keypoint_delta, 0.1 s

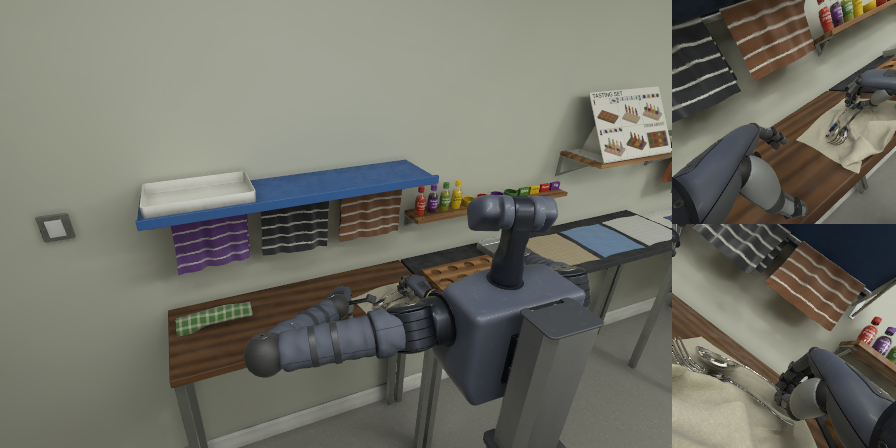R 242 937 1284, -39 69 61, -37 -72 58, 0, tips 15 41 123, 20 54 124, 4 55 124, -13 55 122, -28 54 109. L 38 884 1110, 21 91 36, 11 34 -93, 85, tips 15 3 125, 24 -97 126, 6 -97 126, -10 -40 66, -22 -39 59. Base. Camera 1816, 0 45 89, 100 1 0

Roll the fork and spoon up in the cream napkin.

R499498501503504498499497503t500498500i500502500m500503500r500503500l500501500 L500500500t500500500i500500500m500500500r500500500l500500500 B500500500
